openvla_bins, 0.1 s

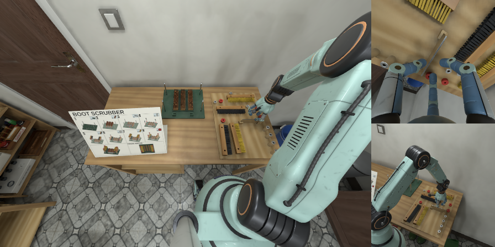R 427 -49 758, 0 46 89, -1 -89 46, 32, tips 0 -24 147, 21 12 147, -21 12 147. Base. Head 0 62. Camera 741, 0 -47 -88

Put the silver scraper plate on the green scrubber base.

128 132 133 128 128 128 57 128 128 128 128 128 128 128 128 128 128 128 128 128 128
